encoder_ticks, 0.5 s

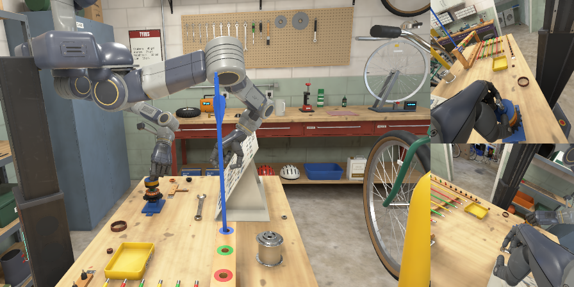R joints 50 100 -120 77 135 -93 -118, 374 -310 1057, -17 -19 -97, -73 68 0, 10, tips 18 30 106, 18 65 108, 6 44 74, -10 40 66, -22 39 59. L joints 22 71 -108 95 110 -62 -48, 252 -14 978, -29 17 -94, 47 88 1, 17, tips 17 -25 107, 17 -70 108, 7 -44 74, -10 -41 64, -22 -40 58. Torso joints 712. Base. Camera -221 -1005 1393, 60 76 -26, 78 -63 -3
2615,3187,678,2924,3580,984,711,10,18,30,106,18,65,108,6,44,74,-10,40,66,-22,39,59,2303,2853,824,3134,3295,1346,1499,17,17,-25,107,17,-70,108,7,-44,74,-10,-41,64,-22,-40,58,712,0,0,2048

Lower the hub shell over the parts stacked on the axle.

2647,3185,699,2909,3553,938,688,40,15,7,121,15,90,125,6,44,74,-10,40,66,-21,39,60,2284,2872,860,3115,3320,1317,1503,17,17,-25,107,17,-70,108,7,-43,75,-10,-40,66,-21,-39,60,712,0,0,2048
